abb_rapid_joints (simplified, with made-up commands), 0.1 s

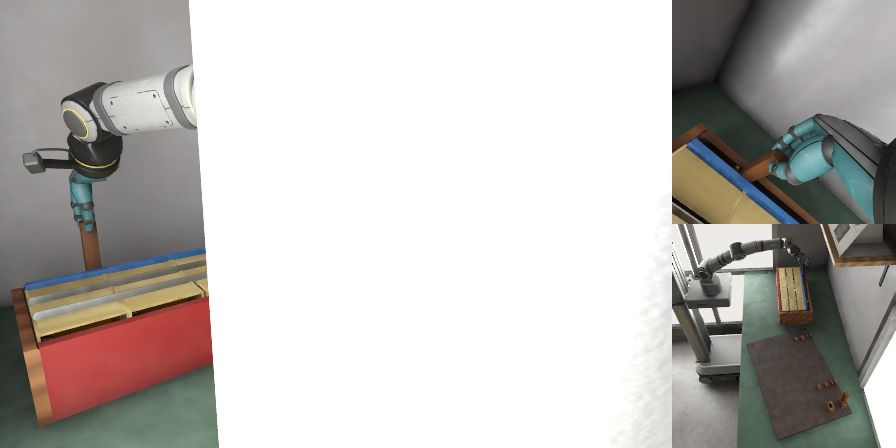R joints 15 51 44 58 -54 45 35, 692 77 206, 7 2 -100, 100 -5 7, 9, tips 12 29 104, 20 50 105, 5 51 105. Torso joints 584. Base. Camera -86 197 428, 74 -60 -30, -63 -78 2
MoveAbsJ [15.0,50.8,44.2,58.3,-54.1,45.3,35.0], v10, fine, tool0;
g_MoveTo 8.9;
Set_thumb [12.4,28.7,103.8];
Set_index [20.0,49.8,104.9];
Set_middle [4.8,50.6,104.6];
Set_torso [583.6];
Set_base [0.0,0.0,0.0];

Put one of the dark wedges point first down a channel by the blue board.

MoveAbsJ [13.9,53.3,43.0,57.6,-54.4,45.3,35.0], v100, fine, tool0;
g_MoveTo 0.0;
Set_thumb [14.4,48.7,95.8];
Set_index [18.5,39.1,101.0];
Set_middle [4.4,41.1,100.7];
Set_base [0.1,0.1,0.0];
